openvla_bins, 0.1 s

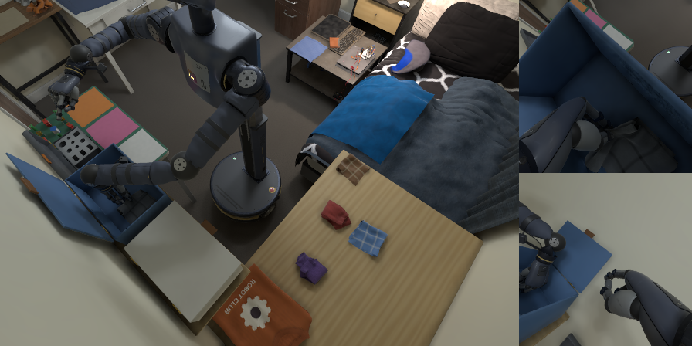R -700 -220 1017, -14 88 45, -23 41 -88, 0, tips 32 78 95, 29 109 121, 5 40 64, -10 37 59, -22 37 54. L -523 100 1102, 37 70 61, 59 33 -74, 0, tips 15 -40 125, 22 -52 126, 5 -50 125, -13 -47 121, -28 -49 109. Base. Camera 1310, -3 -44 -90

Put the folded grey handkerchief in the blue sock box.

128 128 128 128 128 128 0 128 128 128 128 128 128 128 128 128 128 128 128 128 128 128 127 127 129 124 134 131 0 128 128 129 128 128 128 128 128 128 128 128 128 128 128 128 128 128 128
